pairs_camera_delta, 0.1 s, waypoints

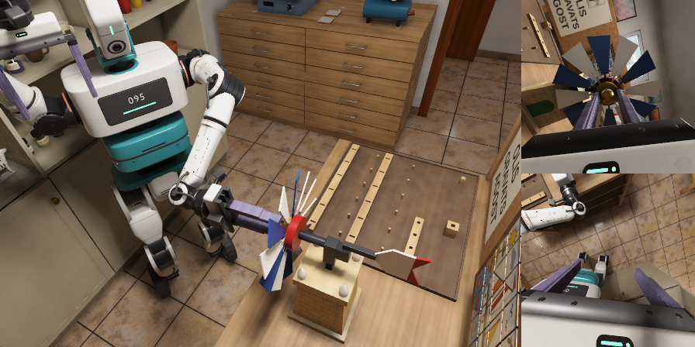R -432 -156 747, 8 72 69, -86 40 -32, 128. L 36 117 771, 89 23 -40, -17 -64 -75, 41. Base. Camera 888, -8 -72 -69

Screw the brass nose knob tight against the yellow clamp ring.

R: position x=+0 y=+0 z=+0 | L: position x=+0 y=+0 z=+0 rotation rx=-33.9 ry=-8.6 rz=+15.1 | base forward=+0 left=+0 turn_left=+0.0
